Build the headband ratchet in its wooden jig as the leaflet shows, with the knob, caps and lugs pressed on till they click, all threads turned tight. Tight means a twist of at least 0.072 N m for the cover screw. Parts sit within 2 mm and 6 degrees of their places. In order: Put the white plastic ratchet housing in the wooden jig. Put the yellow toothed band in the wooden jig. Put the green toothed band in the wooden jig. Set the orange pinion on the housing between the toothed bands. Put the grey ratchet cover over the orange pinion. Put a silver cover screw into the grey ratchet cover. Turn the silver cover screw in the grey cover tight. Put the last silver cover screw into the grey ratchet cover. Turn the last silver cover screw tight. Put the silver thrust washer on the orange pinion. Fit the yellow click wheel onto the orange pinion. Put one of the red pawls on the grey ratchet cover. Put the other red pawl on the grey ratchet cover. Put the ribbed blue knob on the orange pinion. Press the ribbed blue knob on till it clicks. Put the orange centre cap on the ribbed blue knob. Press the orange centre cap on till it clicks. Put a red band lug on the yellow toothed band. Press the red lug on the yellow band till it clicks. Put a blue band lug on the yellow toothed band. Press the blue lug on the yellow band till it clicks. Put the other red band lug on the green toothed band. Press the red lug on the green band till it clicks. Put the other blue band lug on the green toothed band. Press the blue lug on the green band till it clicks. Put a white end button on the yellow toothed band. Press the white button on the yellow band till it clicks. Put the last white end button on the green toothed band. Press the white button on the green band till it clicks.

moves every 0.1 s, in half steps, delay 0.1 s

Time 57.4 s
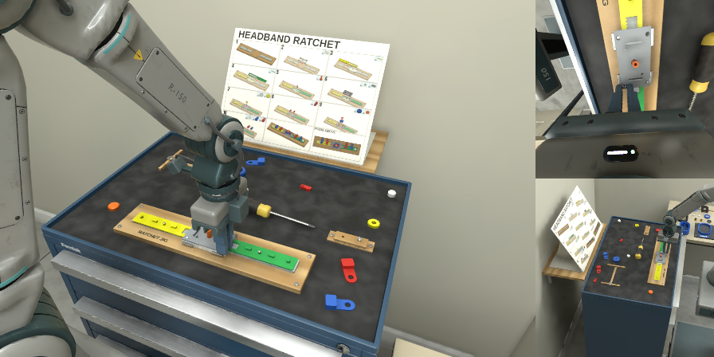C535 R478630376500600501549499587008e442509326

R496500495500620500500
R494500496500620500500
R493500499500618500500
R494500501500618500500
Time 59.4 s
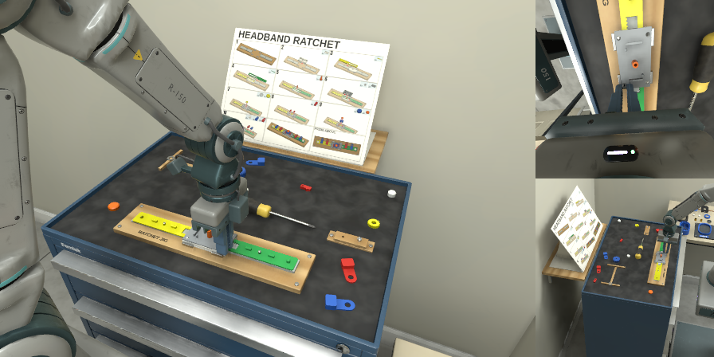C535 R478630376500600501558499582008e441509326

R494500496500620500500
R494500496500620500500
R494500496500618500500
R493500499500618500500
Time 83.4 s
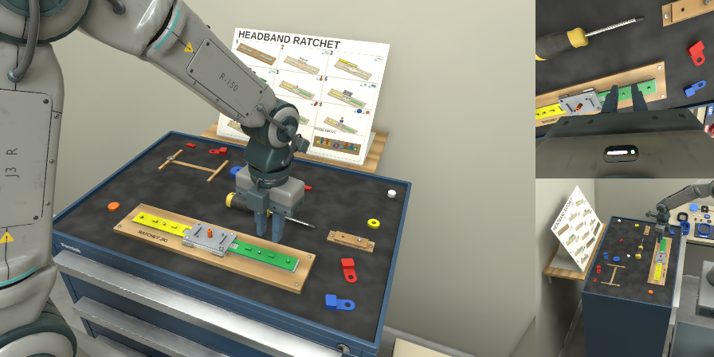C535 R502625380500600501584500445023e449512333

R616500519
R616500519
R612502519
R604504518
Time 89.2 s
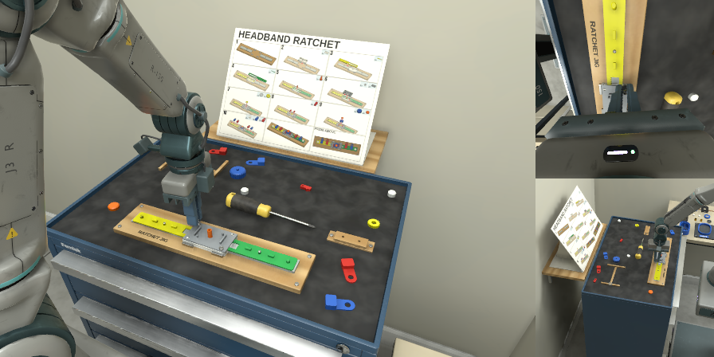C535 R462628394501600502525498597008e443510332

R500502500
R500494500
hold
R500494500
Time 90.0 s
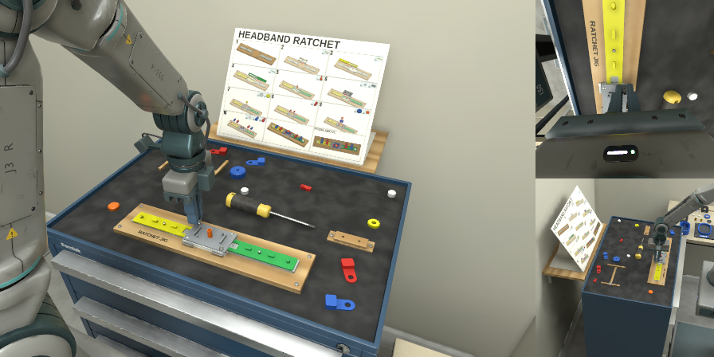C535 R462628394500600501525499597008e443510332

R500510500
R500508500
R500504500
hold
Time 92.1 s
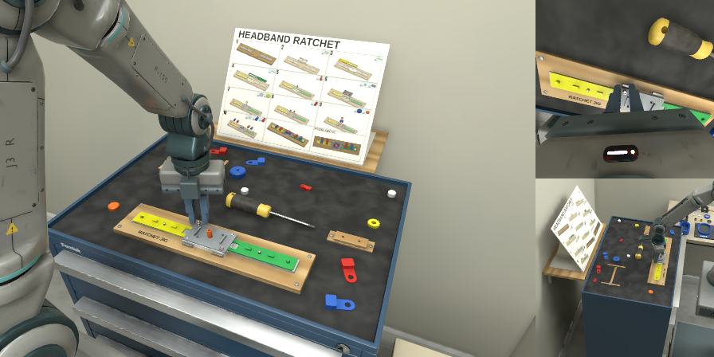C535 R464630395500600501598500521014e442511335

R493500495499380498500
R495500494500384500500
R498500496500404500500
R500500496500440500486
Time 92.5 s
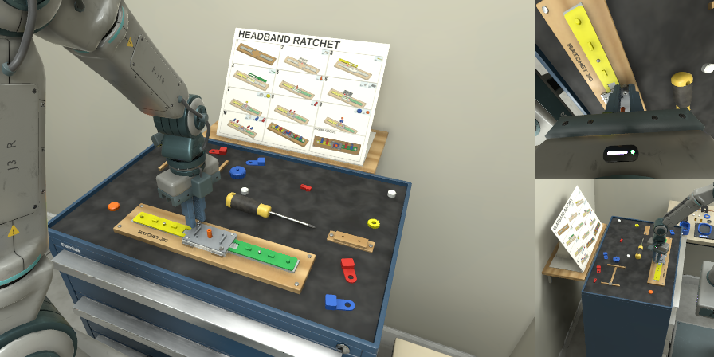C535 R462630394500600501547499588014e443510333

R500500500500512500500
R502500504500582500500
R504500505500614500500
R504500505500620500500
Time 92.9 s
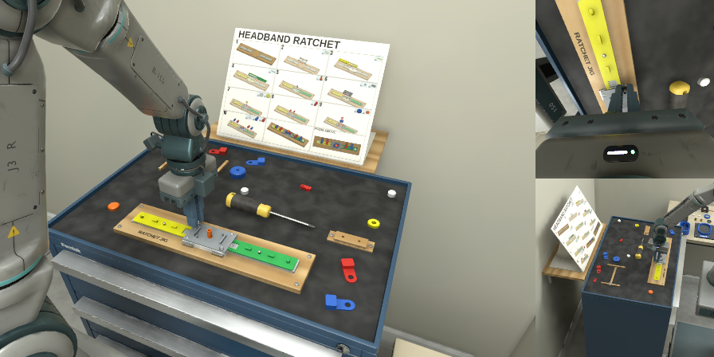C535 R463630394501600501566499575008e442510334

R506500504501620502500
R508502503501618502500
R507502501500618500500
R506500499500616500500
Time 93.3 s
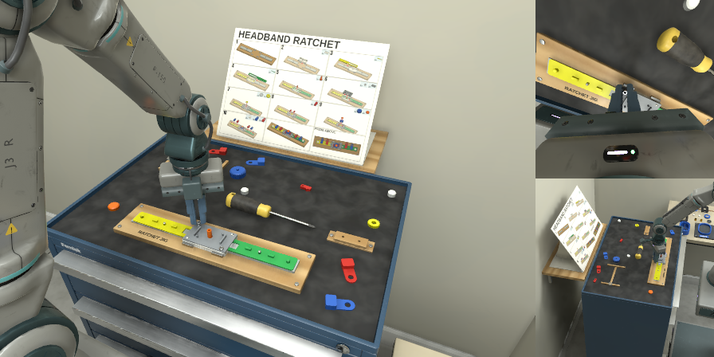C535 R464630395501600501600500495008e441511336

R505500497501596502500
R505502497501570502500
R504502498500538500500
hold
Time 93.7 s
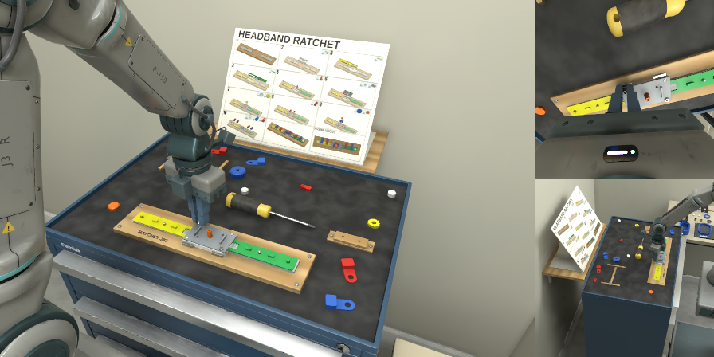C535 R465630395500600501577501436007e440511336

hold
hold
R498500501500450500510
R495500503500400500506
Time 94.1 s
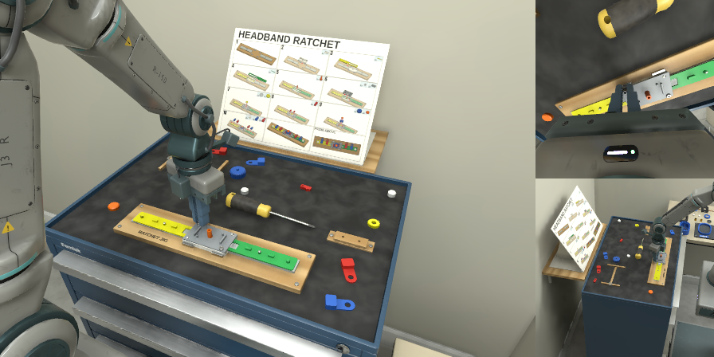C535 R465630395500600501578500438007e440511336

R494502501499380498500
R494502501499380498500
R493502499500380500500
R494500496500380500500
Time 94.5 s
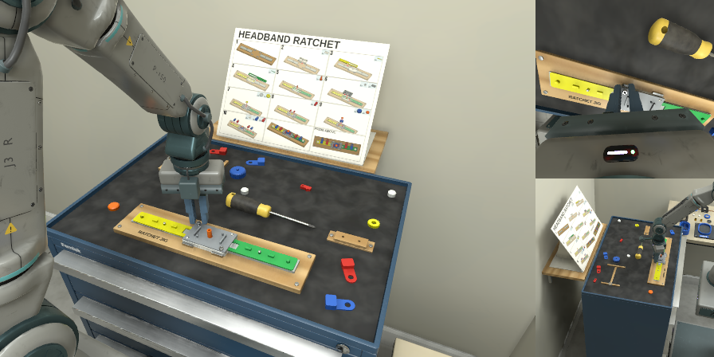C535 R464630395500600501598499521013e442511335

R496498495500382500500
R496500495500386500500
R496500495500404500500
R498500496502438499486
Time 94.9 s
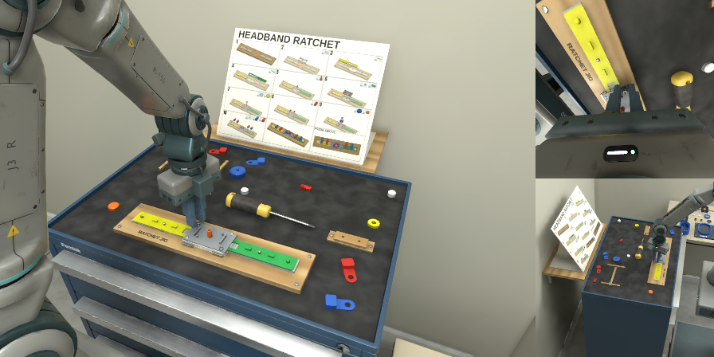C535 R463630394500600501555499583013e443511334

R500500500502512499500
R502500504500582500500
R504500505498614501500
R506500504500620500500
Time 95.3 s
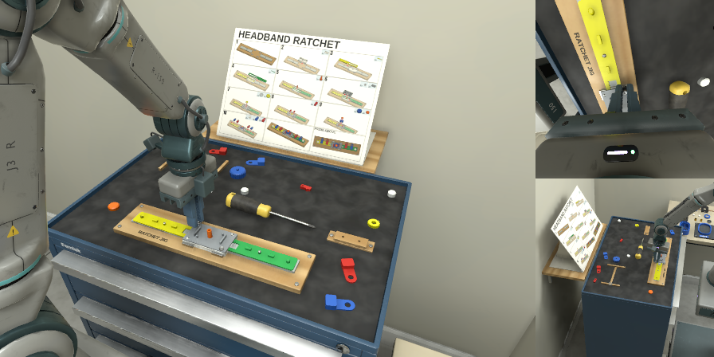C535 R462630394501600501558499582008e442510334

R506500504500620500500
R507500501501620502500
R509500500501618502500
R508500498500614500500
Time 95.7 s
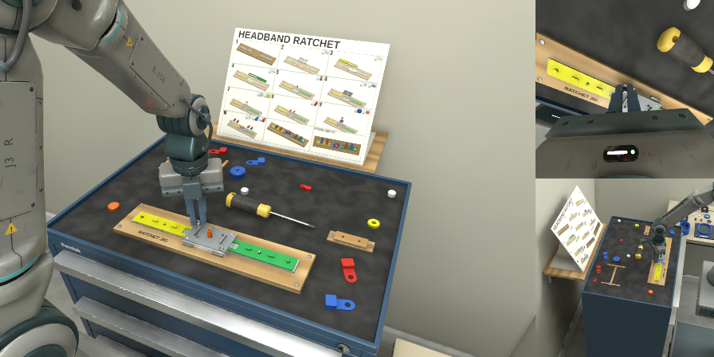C535 R464630395500600501600500494008e440511336

R505500497500596500500
R504500498500562500510
R500500500500488500506
R496500502500418500500
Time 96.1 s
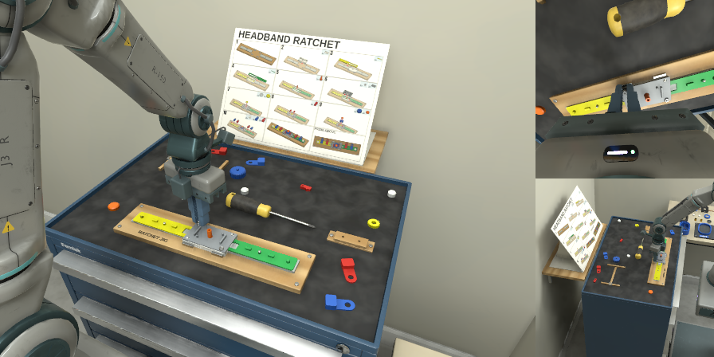C535 R465630395501600501581500441008e439511336

R494500501500386500500e516500492
R494500501500380500500
R493500499500380500500
R492500497499380498500
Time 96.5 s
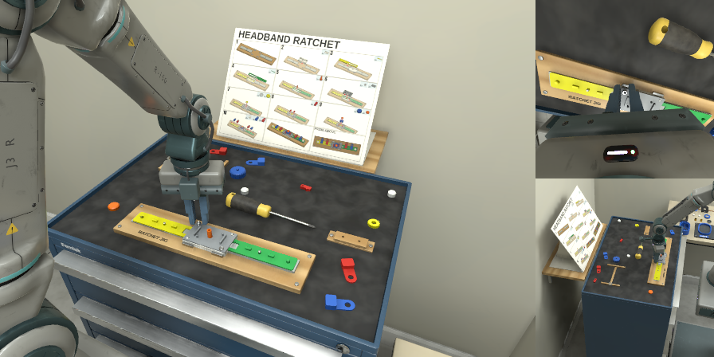C535 R464630395500600501599500510014e442511335

R494500496499382498500
R496500495500386500500
R497500495500406500500
R498500496500438500486
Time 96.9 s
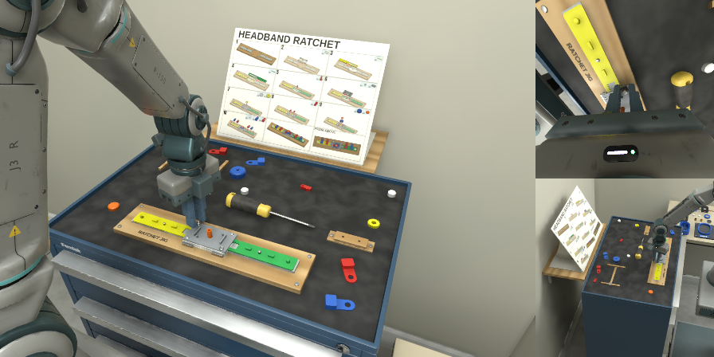C535 R463630394500600501548499588014e444510333

R501500502500512500500
R502500504500582500500
R504500505500614500500
R504500505500620500500
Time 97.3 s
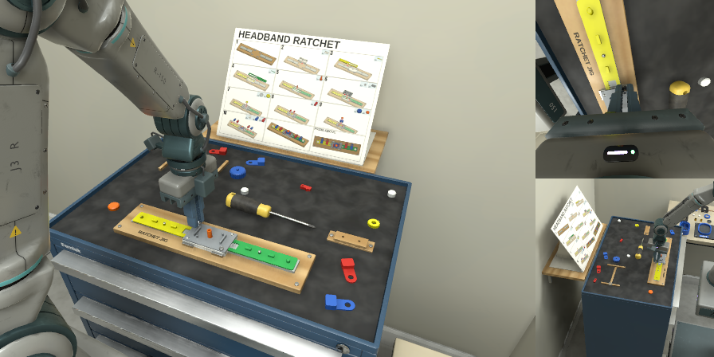C535 R463630394501600501566499575008e443510334

R506500504500620500500
R507500501501618502500
R507500501501618502500
R508500498500616500500
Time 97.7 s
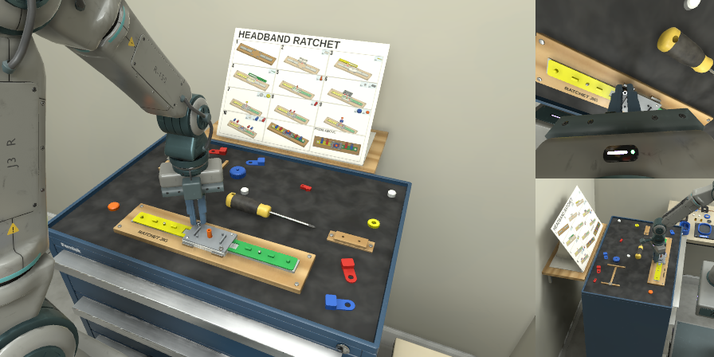C535 R464630395500600501600500495008e441511336

R505500497500596500500
R504500498500568500500
R504500498500536500500
R502500499500512500500
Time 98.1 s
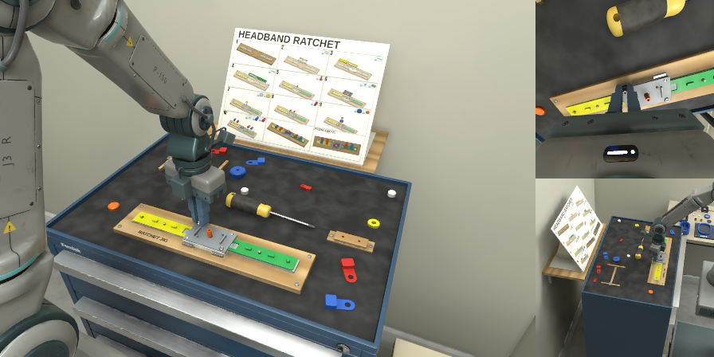C535 R465630395500600501580500439008e440511336

hold
hold
R498500501500450500510
R496500502500402500506
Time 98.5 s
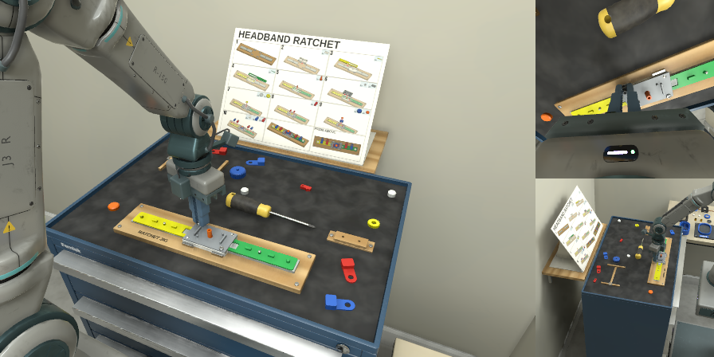C535 R465630395500600501576500435008e440511336

R494500501500382500500
R492500502500380500500
R491500500500380500500
R494500496500382500500
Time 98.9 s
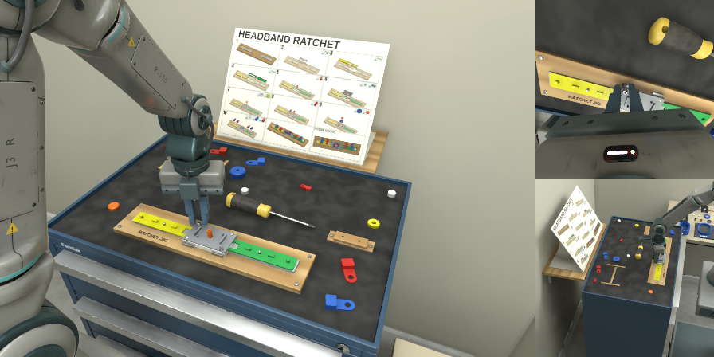C535 R464630395500600501599500510014e442511335

R496500495501382497500
R496500495502384499500
R496500495500404500500
R498500496500440500486
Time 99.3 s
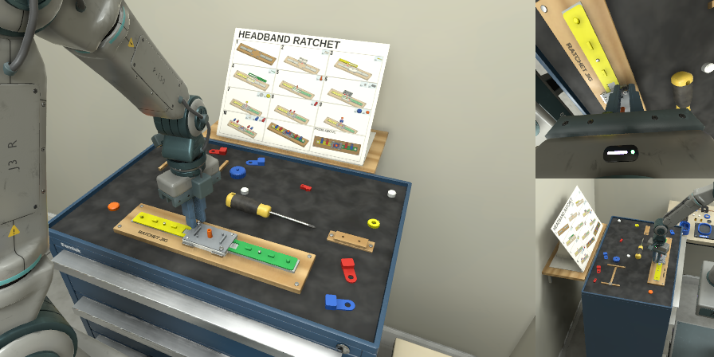C535 R463630394500600501555499584014e443510333

R501500502500512500500
R503500505500582500500
R504500505498614501500
R506500504498620501500
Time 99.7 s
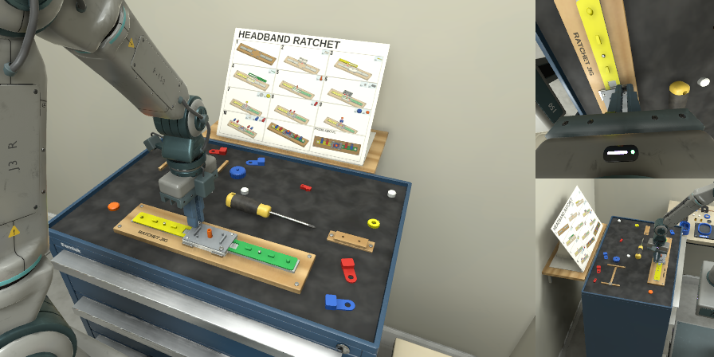C535 R463630395501600501567499575008e443511334

R505500502500620500500
R507500501500618500500
R506500499501618502500
R506500499501616502500
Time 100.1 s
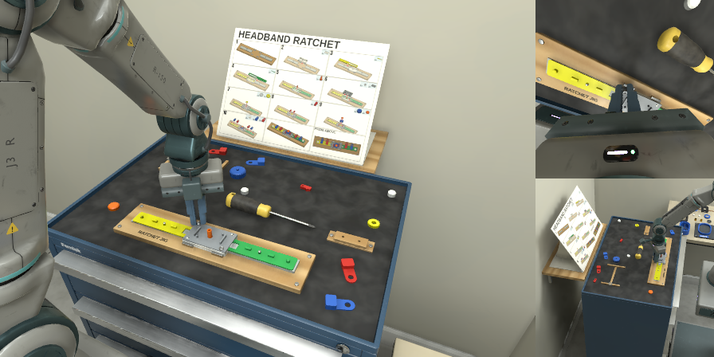C535 R464630395501600501600499495008e441511336

R505500497500596500500
R504500498500560500510
R500500500500488500506
R496500502500418500500
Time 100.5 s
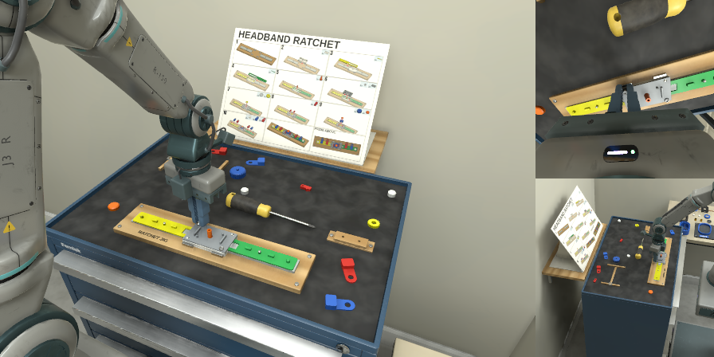C535 R465630395500600501582500442018e440511336

R494500501500386500500
R494500501500380500500
R493500499499380498500
R493500499499382498500
